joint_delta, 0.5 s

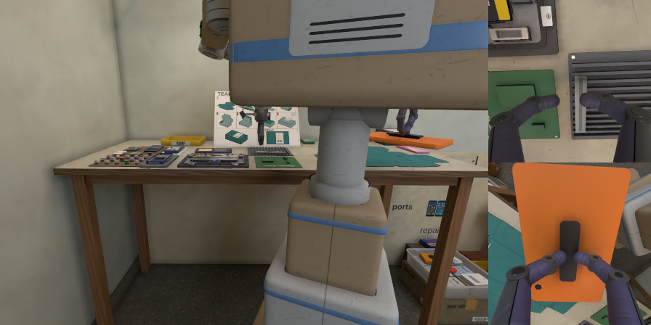R joints 112 19 -116 117 -64 9 36, 333 -165 939, 0 0 -100, -87 50 0, 10, tips 0 -13 144, 0 14 145. L joints 89 41 -107 92 -72 -2 -15, 398 319 846, -1 0 -100, 92 40 -1, 24, tips 0 20 130, 0 -20 130. Torso joints 521. Base. Camera -552 -9 1029, 89 38 -25, 39 -92 1

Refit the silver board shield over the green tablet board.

R500501500501500500501490t500536475i500451458 L474425495389524511470501t500500500i500500500 B500500500
